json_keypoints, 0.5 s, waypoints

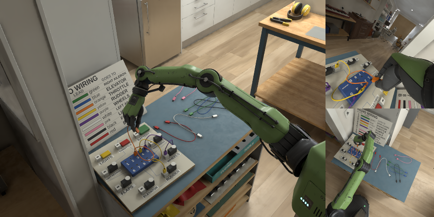R 425 -630 1055, 12 12 -99, 83 53 17, 2, tips 14 35 124, 16 58 126, 7 45 62, -10 43 56. Base. Camera 687 245 1941, -31 -69 -66, -90 44 -4
{"arm": {"points": [410.9, -644.7, 1173.1, 416.0, -635.6, 1053.0, 434.0, -624.0, 1056.6], "thumb": [14.0, 34.6, 124.2], "index": [15.9, 57.6, 125.6], "middle": [6.6, 45.0, 62.3], "ring": [-10.1, 42.5, 55.8]}, "base": [0.0, 0.0, 0.000]}

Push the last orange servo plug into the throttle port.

{"arm": {"points": [437.4, -649.9, 1106.7, 465.0, -681.9, 994.0, 482.5, -672.9, 997.5], "thumb": [15.9, 45.7, 120.5], "index": [17.7, 46.6, 122.0], "middle": [6.6, 45.0, 62.2], "ring": [-10.0, 42.1, 56.0]}}
